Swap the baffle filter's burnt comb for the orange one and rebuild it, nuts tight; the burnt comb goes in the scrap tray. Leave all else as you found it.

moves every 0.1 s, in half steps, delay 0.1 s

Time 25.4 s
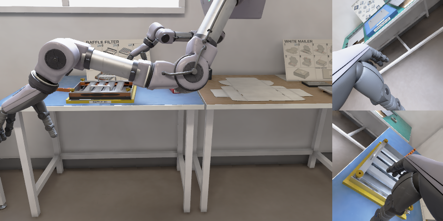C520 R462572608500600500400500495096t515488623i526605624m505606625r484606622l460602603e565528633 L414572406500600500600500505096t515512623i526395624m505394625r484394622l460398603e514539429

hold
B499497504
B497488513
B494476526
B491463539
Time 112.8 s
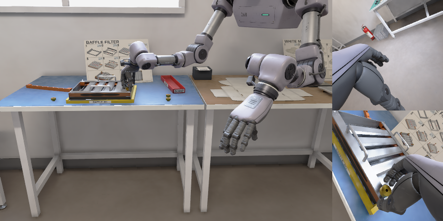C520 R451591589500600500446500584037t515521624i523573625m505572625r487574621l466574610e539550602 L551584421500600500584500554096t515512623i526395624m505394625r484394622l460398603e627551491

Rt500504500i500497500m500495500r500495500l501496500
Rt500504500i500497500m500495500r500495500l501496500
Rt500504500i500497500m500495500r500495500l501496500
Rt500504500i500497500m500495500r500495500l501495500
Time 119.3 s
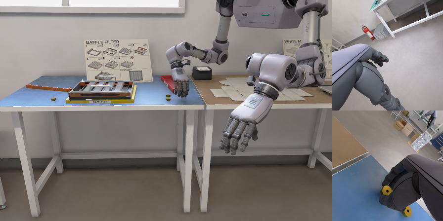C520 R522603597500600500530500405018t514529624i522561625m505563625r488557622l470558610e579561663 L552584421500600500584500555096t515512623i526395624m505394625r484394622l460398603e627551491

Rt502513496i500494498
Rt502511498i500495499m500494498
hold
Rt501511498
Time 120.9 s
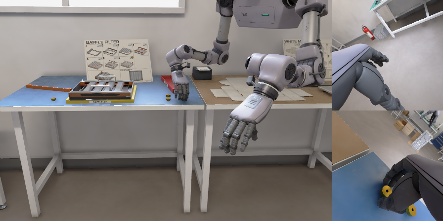C520 R522606597500600500530500405037t515520625i523573626m505573625r487567622l467570610e579561662 L551584421500600500584500554096t515512623i526395624m505394625r484394622l460398603e627551491

Rt500499500
hold
hold
R500498500
R500488500
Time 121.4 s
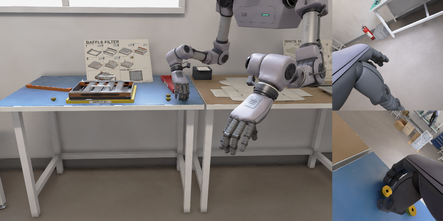C520 R522606597500600500530500405041t515519625i523575626m505575625r487574622l466575610e579561662 L551584421500600500584500554096t515512623i526395624m505394625r484394622l460398603e627551491

R500474500
R497454498
R490440493500498500500
R474428478
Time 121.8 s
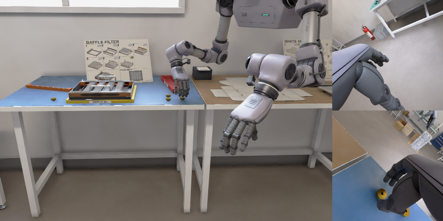C520 R522599596500600500530500405041t515519625i523575626m505575625r487574622l466575610e578560664 L552584421500600500584500554096t515512623i526395624m505394625r484394622l460398603e627551491

R456428462500498500500
R441438446500496500500
R433456440500496500500
R426470435500496500500
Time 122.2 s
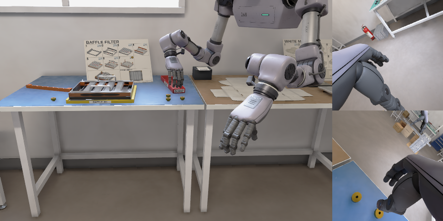C520 R512585588500600500532500405041t515519625i523575626m505575625r487574622l466575610e566562655 L551584421500600500584500555096t515512623i526395624m505394625r484394622l460398603e627551491

R423478432500496500500
R423486432500496500500
R422492431500496500500
R423496432499496502500
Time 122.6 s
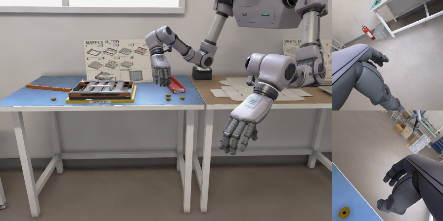C520 R496581574501600500535500406041t515519625i523575626m505575625r487574622l466575610e552562633 L551584421500600500584500555096t515512623i526395624m505394625r484394622l460398603e627551491

R424498431500496503500
R423500432500496503500
R422500431
R428500439499498502500
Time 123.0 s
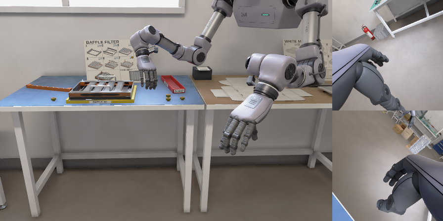C520 R480581559501600500538500408041t515519625i523575626m505575625r487574622l466575610e538554615 L552584421500600500584500555096t515512623i526395624m505394625r484394622l460398603e627551491

R438500446
R454502461
R468502473500500503500
R484502488
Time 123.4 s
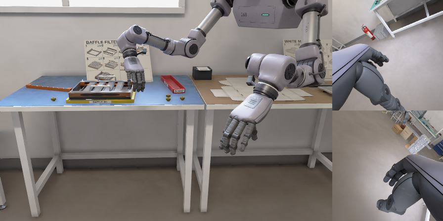C520 R468581549501600500539500408041t515519625i523575626m505575625r487574622l466575610e528543603 L551584421500600500584500555096t515512623i526395624m505394625r484394622l460398603e627551491

hold
hold
B501499499
B508497493
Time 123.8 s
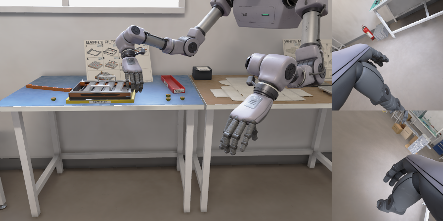C520 R466581548500600500539500408041t515519625i523575626m505575625r487574622l466575610e526541602 L552584421500600500584500554096t515512623i526395624m505394625r484394622l460398603e627551491

B520492482
B534485468
B545479457
B552476450
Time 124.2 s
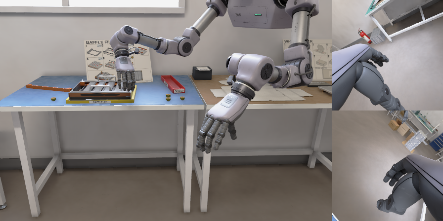C520 R454581556500600500533500406041t515519625i523575626m505575625r487574622l466575610e519541605 L531584424500600500587500549096t515512623i526395624m505394625r484394622l460398603e614551489

B554475449
B552476451
B547478456
B536484466
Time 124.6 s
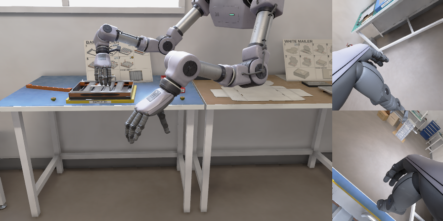C520 R425580578500600500519500402041t515519625i523575626m505575625r487574622l466575610e498541617 L481584436500600500593500536096t515512623i526395624m505394625r484394622l460398603e574551488

B523490477
B509496490
hold
hold
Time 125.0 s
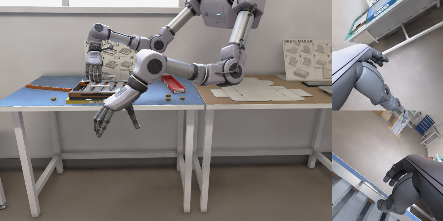C520 R415580588500600500513500401041t515519625i523575626m505575625r487574622l466575610e488541624 L464584443500600500595500530096t515512623i526395624m505394625r484394622l460398603e555551490

hold
hold
hold
hold
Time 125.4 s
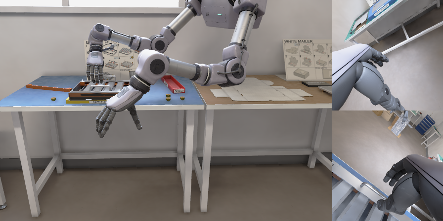C520 R416581587500600500513500401041t515519625i523575626m505575625r487574622l466575610e488541623 L465584442500600500595500530096t515512623i526395624m505394625r484394622l460398603e556551490

hold
hold
R498508499t500504500i500497500m500498500r500498500l500499500
R500518497t500507500i499494500m500495500r500495500l501496500
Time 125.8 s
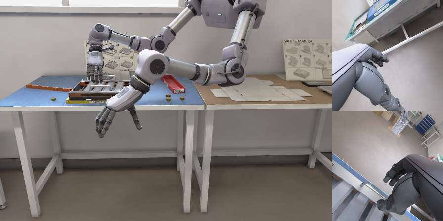C520 R416581587500600500513500401041t515519625i523575626m505575625r487574622l466575610e488541623 L465584442500600500595500530096t515512623i526395624m505394625r484394622l460398603e556551490

R500524497
R498524499t500506499i499494499m500495500r500495500l501496500
R498522499m500495500r500495500l501496500
R500522500m500501500l501496500
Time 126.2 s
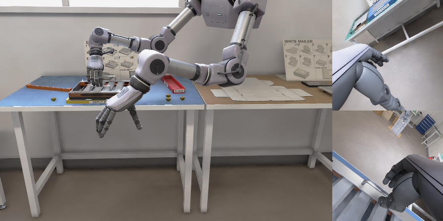C520 R416586587500600500513500401027t515526624i522567625m505569625r487569622l467570610e488541623 L465584442500600500595500530096t515512623i526395624m505394625r484394622l460398603e556551490

R500522500t501506499i500497500m500500499
R500518500t500500501i500499500m500498500
R500510500t500502500m500498500
Rt499498501m500500501
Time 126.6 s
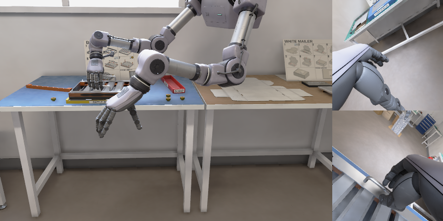C520 R416590587500600500513500401021t515530624i522565625m505567625r488566622l468567610e488541623 L465584442500600500595500530096t515512623i526395624m505394625r484394622l460398603e556551490

Ri500501500m500501500
Rm500499500
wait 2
Rt500504499i500498500m500498500r500497500l501496500
Rt500506499i500497500m500496500r500495500l501494500
Rt500505500m500496500l501494500
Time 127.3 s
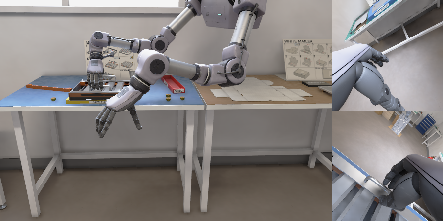C520 R416590587500600500513500401021t515529625i522565625m505565625r488565622l468566610e488541623 L465584442500600500595500530096t515512623i526395624m505394625r484394622l460398603e556551490

Rt500503500i500497500m500495500r500495500l501494500
Rt500503500i500497500m500495500r500495500l501494500
Rt500504500i500497500m500495500r500495500l501494500
Ri500497500m500495500r500495500l501494500
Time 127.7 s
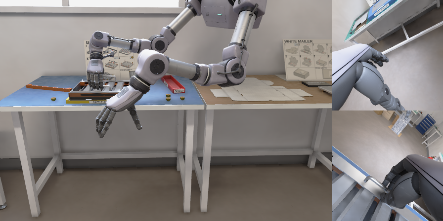C520 R416590587500600500513500401011t515534624i522562625m505560625r488559622l470558610e488541623 L465584442500600500595500530096t515512623i526395624m505394625r484394622l460398603e556551490

Rt500504500i500497500m500495500r500495500
Rt500504500i500496500m500495500r500495500
Rt500504500i500496500m500495500
Rt500499500i500496500m500497500r500500499
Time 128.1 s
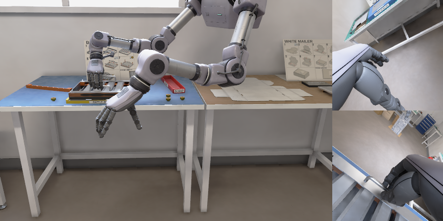C520 R416590587500600500513500401003t515538624i521558625m505554625r489553622l471553610e488541623 L465584442500600500595500530096t515512623i526395624m505394625r484394622l460398603e556551490

R500500500i500496501m500500499
Ri500496500m500500499
Rt501504499i500499499m500498499l500498500
Rt501511497i500497498m500496499l501496500
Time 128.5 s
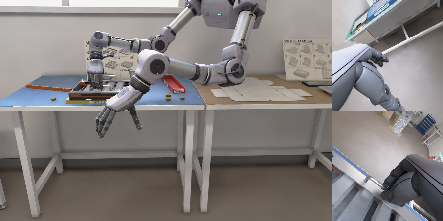C520 R416590587500600500513500401001t515537625i521554626m505552625r489554621l471552610e488541623 L465584442500600500595500530096t515512623i526395624m505394625r484394622l460398603e556551490

Rt502516494i500495497m500495498r500499500
Rt502516494i499493497m500495498
Rr500498499l500498499
Rr500497499
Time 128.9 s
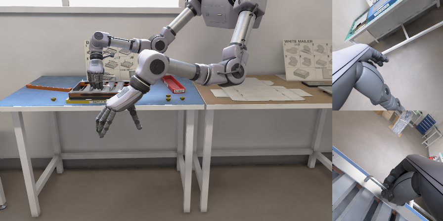C520 R416590587500600500513500401000t515541624i521553625m505550625r489553621l471550610e488541623 L465584442500600500595500530096t515512623i526395624m505394625r484394622l460398603e556551490

Rt501513495
Rr500498499
hold
hold
R500496497
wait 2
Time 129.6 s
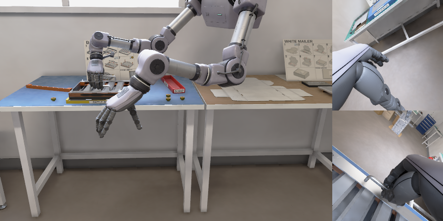C520 R416590587500600500514500401000t515541624i521553625m505550625r489553621l471550610e488541623 L465584442500600500595500530096t515512623i526395624m505394625r484394622l460398603e556551490

hold
Rt502513496m500496498l499502500
hold
Rl499502500
Rt502513495l499503500
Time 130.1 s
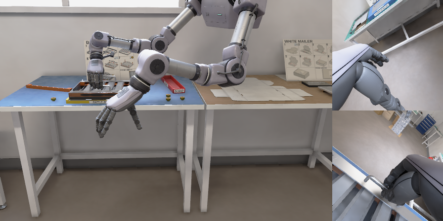C520 R416590587500600500514500401000t515541624i521553625m505550625r489553621l471552610e488541623 L465584442500600500595500530096t515512623i526395624m505394625r484394622l460398603e556551490

hold
hold
hold
hold
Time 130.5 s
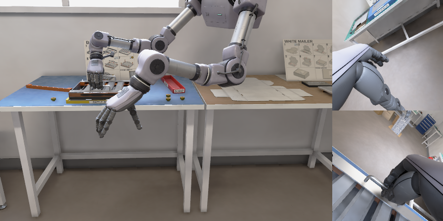C520 R416590587500600500513500401000t515542624i521553625m505550625r489553621l470554610e488541623 L465584442500600500595500530096t515512623i526395624m505394625r484394622l460398603e556551490

hold
R500490500
R500482500
R499476502
R499474502
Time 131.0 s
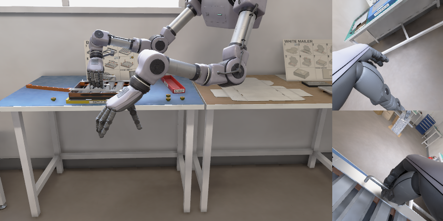C520 R416588587500600500513500401000t515542624i521554625m505550625r489553621l470555610e488541623 L465584442500600500595500530096t515512623i526395624m505394625r484394622l460398603e556551490

R498472499l500501500
R498472499
R498482499
hold
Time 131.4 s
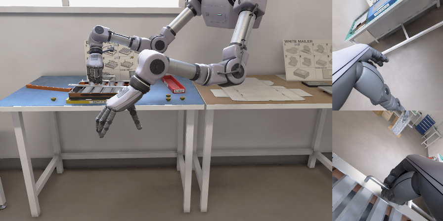C520 R416582587500600500513500401000t515542623i521554625m505550625r489553621l470556610e488540623 L465584442500600500595500530096t515512623i526395624m505394625r484394622l460398603e556551490

hold
R500498500
hold
R502490504
R503478510
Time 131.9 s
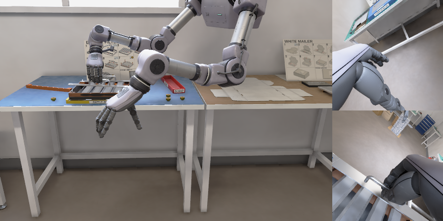C520 R416582587500600500513500401000t515542623i521554625m505550625r489553621l470556610e488540623 L465584442500600500595500530096t515512623i526395624m505394625r484394622l460398603e556551490

R511472528
R524474555
R536486582500500497500
R542494597
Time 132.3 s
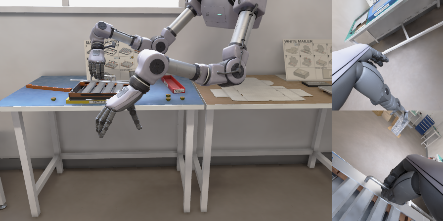C520 R419577593500600500513500401000t515542623i521554625m505550625r489552621l470556610e490543627 L465584442500600500595500530096t515512623i526395624m505394625r484394622l460398603e556551490

R544498601501500496500
R546498605
R545500604500502497500
R545500604500502497500
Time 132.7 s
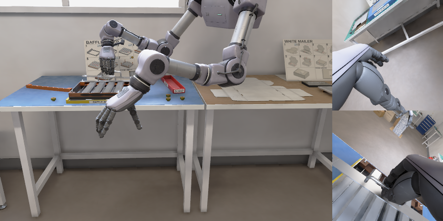C520 R428577613501600501513500401000t515543623i521554625m505550625r489552621l470556610e497550648 L465584442500600500595500530096t515512623i526395624m505394625r484394622l460398603e556551490

R545500604501500496500
R545500604501500496500
R545502604
R545504604500502497500
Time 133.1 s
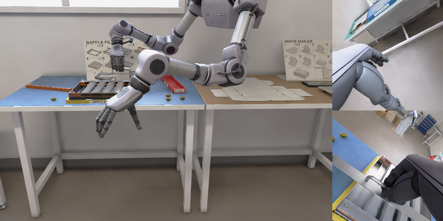C520 R438577635503600501513501401000t515543623i521554625m505550625r489552621l470556610e507547675 L465584442500600500595500530096t515512623i526395624m505394625r484394622l460398603e556551490

R544514601
R542528597500500497500
R537552580500500497500
R523578552
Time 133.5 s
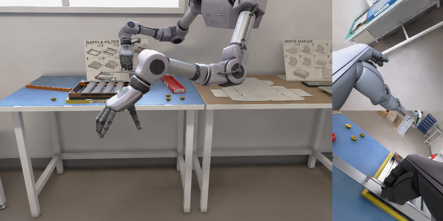C520 R448580656504600501512501401000t515543623i521554625m505549625r489552621l470556610e517533700 L465584443500600500595500530096t515512623i526395624m505394625r484394622l460398603e556551490

R512586524
R504576505
R499556502501500498500
R499538502
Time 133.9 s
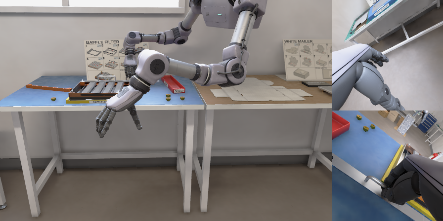C520 R451597663505600501512500401000t515543623i521554625m505549625r489552621l470556610e521537698 L465584442500600500595500530096t515512623i526395624m505394625r484394622l460398603e556551490

R500522500
hold
hold
hold
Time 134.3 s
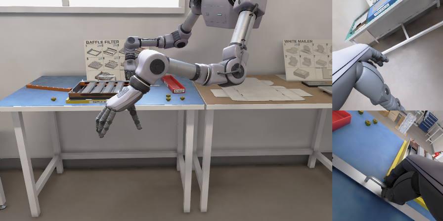C520 R452603663506600501512500401000t515543623i521554625m505549625r489552621l470556610e521540694 L465584442500600500595500530096t515512623i526395624m505394625r484394622l460398603e556551490

hold
hold
R499500502
R498500503
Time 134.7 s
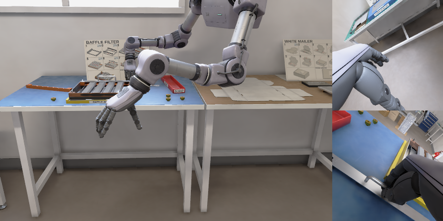C520 R451603663506600501512501401000t515543623i521554625m505549625r489552621l470556610e521540694 L465584442500600500595500530096t515512623i526395624m505394625r484394622l460398603e556551490

hold
hold
hold
Rt501506498i500497499m500498499r500499500
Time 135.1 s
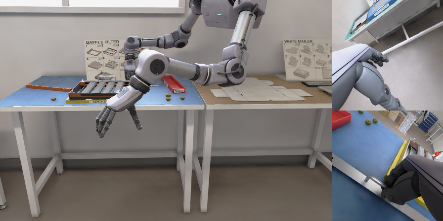C520 R451603664506600501512500401000t515543623i521554625m505549625r489552621l470556610e521540694 L465584442500600500595500530096t515512623i526395624m505394625r484394622l460398603e556551490

Rt499500500i500499500m500499500r500499500
Rt500499500i500501500m500501500r500501500l500501500
R500500500
Rt500500499i500501500m500502500r500502500l500502500
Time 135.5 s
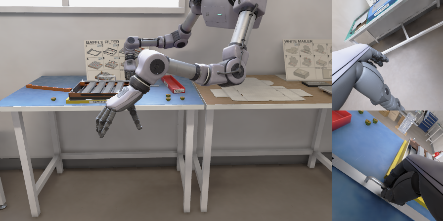C520 R451603664506600501512501401000t515541624i521555625m505550625r489553621l470556610e521540694 L465584442500600500595500530096t515512623i526395624m505394625r484394622l460398603e556551490

Rt500499500i500501500r500502500l500502500
Rt500495500i500505500m500506500r500505500l499505500
Rt500490500i501510499m500512499r499509500l499506500
Rt500488500i501510500m500513500r499510500l499507500
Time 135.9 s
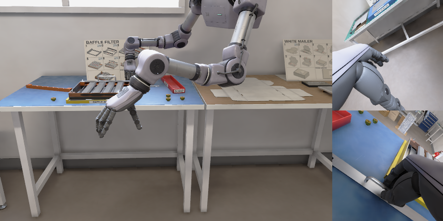C520 R451603664506600501512501401004t515537624i521558625m505555625r488557621l469560610e521540694 L465584442500600500595500530096t515512623i526395624m505394625r484394622l460398603e556551490

R500500500t500493500i501506500l499506500
Rt500497501i500501501m500503501
Rr500501501
R500494500
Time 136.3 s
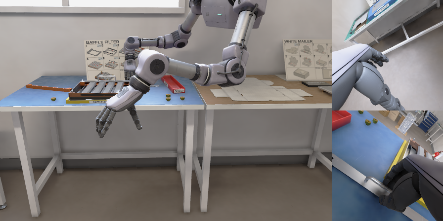C520 R451603664506600501512501401022t515528624i522566625m505566626r488565621l468567610e521540694 L465584442500600500595500530096t515512623i526395624m505394625r484394622l460398603e556551490

R500482500
R498462499
R496444499
R480432490499500502500
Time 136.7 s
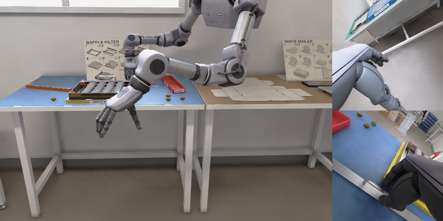C520 R451597663506600501512501401022t515528625i522565626m505565626r488566622l468567610e521538696 L465584442500600500595500530096t515512623i526395624m505394625r484394622l460398603e556551490

R458434476498500503500
R433442462499498504500
R419462454
R411478448499498504500
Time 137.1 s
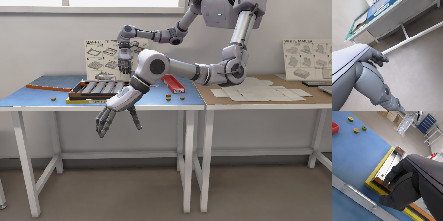C520 R441584658503600501512500401022t515528625i522565626m505565626r488566622l468567610e514536695 L465584443500600500595500530096t515512623i526395624m505394625r484394622l460398603e556551490

R410490447
R413496452500500503500
R421498456500498503500
R436500462
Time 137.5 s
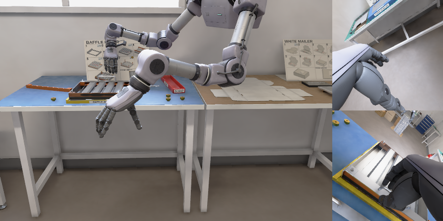C520 R422582648502600500513499401022t515528625i522565626m505565626r488566622l468567610e497540674 L465584442500600500595500530096t515512623i526395624m505394625r484394622l460398603e556551490

R455500474502500504500
R474502485
hold
hold
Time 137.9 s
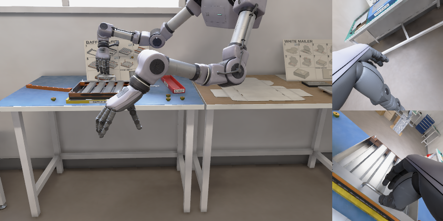C520 R414582643500600500513500401022t515528625i522565626m505565626r488566622l468567610e487537662 L465584442500600500595500530096t515512623i526395624m505394625r484394622l460398603e556551490

hold
R500500500
R500502500
R500510500500498500500
R499520502
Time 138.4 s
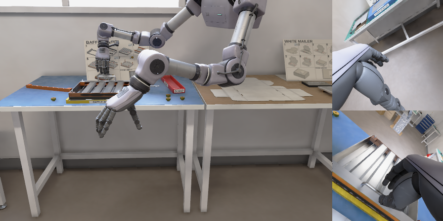C520 R413582643500600500513500401022t515528625i522565626m505565626r488566622l468567610e487537661 L465584442500600500595500530096t515512623i526395624m505394625r484394622l460398603e556551490

R499526502498498499500
R500528500
R500524500
R500518500
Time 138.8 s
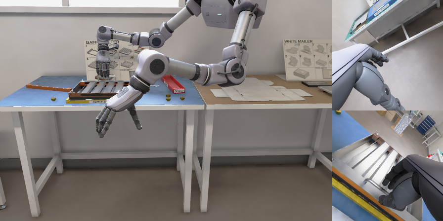C520 R413587643500600500515500401022t515528625i522565626m505565626r488566622l468567610e486536660 L465584442500600500595500530096t515512623i526395624m505394625r484394622l460398603e556551490

hold
R500504500
hold
hold
Rt500503500i500498500m500497500r500497500l501497500
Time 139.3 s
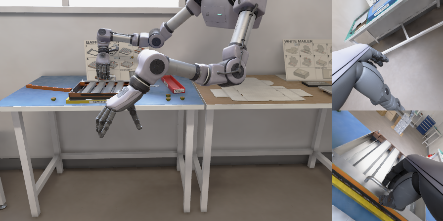C520 R413590643500600500515500401022t515528625i522565626m505565626r488566622l468567610e485536659 L465584442500600500595500530096t515512623i526395624m505394625r484394622l460398603e556551490

Rt500506500i499494500m500494500r501494500l501493500
hold
Rt500506500i499494500m500494500r501494500l501493499
Rt500505500i499494500m500494500r501494500l501493499
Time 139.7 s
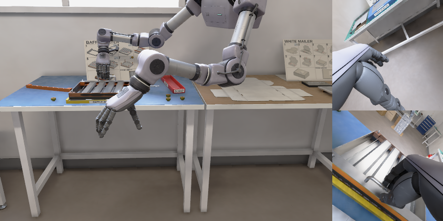C520 R413590643500600500515500401011t515534625i522560626m505560626r488560622l469561610e486536659 L465584442500600500595500530096t515512623i526395624m505394625r484394622l460398603e556551490

Rt500505500i499494500m500494500r501494500l501494500
Rt500505500i499493500m500494500r501494499l501496500
Rt500506499l501497500
Rt500504498i500496498m500499499r501494500l501495500
